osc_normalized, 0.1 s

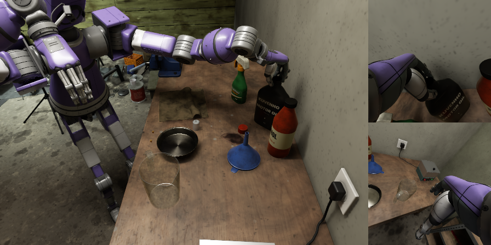R 443 -105 370, 0 0 -100, 100 0 0, 96, tips 15 -12 123, 21 106 124, 4 106 125, -13 107 122. L 656 494 227, 6 20 -98, -29 -94 -21, 26, tips 15 -25 124, 22 -67 126, 4 -66 125, -12 -60 122. Camera 1058 -225 706, -61 45 -65, 63 77 -6

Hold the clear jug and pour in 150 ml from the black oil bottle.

[0.000, 0.000, 0.000, 0.000, 0.000, 0.000, -1.00, 0.000, 0.000, 0.000, 0.000, 0.000, 0.000, 0.000, 0.000, 0.000, 0.000, 0.000, 0.000, 0.005, -0.006, -0.020, 0.014, 0.005, 0.009, 0.76, 0.000, 0.000, 0.000, 0.000, 0.000, 0.000, 0.000, 0.000, 0.000, 0.000, 0.000, 0.000]
